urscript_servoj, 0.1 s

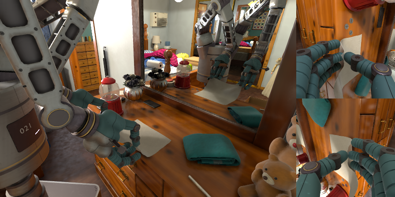R joints -7 49 -17 129 133 37 -4, 649 -38 114, 47 50 -72, -52 -51 -69, 0, tips 0 -8 228, 37 27 235, 0 18 231, -37 27 235. L joints -8 63 20 141 -106 82 0, 463 145 114, 44 52 -73, 52 52 68, 0, tips 0 9 228, 37 -27 234, 0 -15 231, -37 -26 234. Torso joints 225. Camera 747 -548 562, -7 90 -42, 100 7 -1
servoj([-0.1303, 0.8570, -0.3042, 2.2456, 2.3227, 0.6464, -0.0615]) # right
rq_move(255) # right
set_thumb([0.000, -0.008, 0.228]) # right
set_index([0.037, 0.027, 0.235]) # right
set_middle([0.000, 0.018, 0.231]) # right
set_ring([-0.037, 0.027, 0.235]) # right
servoj([-0.1454, 1.1051, 0.3456, 2.4544, -1.8494, 1.4308, -0.0004]) # left
rq_move(255) # left
set_thumb([0.000, 0.009, 0.228]) # left
set_index([0.037, -0.027, 0.234]) # left
set_middle([0.000, -0.015, 0.231]) # left
set_ring([-0.037, -0.026, 0.234]) # left
set_torso([0.225])

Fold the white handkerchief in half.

servoj([-0.1930, 0.8522, -0.2741, 2.1712, 2.3299, 0.4697, 0.0247]) # right
set_thumb([0.000, -0.001, 0.224]) # right
set_index([0.037, 0.027, 0.234]) # right
set_middle([0.000, 0.010, 0.228]) # right
set_ring([-0.037, 0.026, 0.234]) # right
servoj([-0.0491, 1.0061, 0.3451, 2.4478, -1.8714, 1.3113, -0.1355]) # left
set_thumb([0.000, -0.001, 0.223]) # left
set_middle([0.000, -0.001, 0.224]) # left
set_ring([-0.037, -0.027, 0.235]) # left
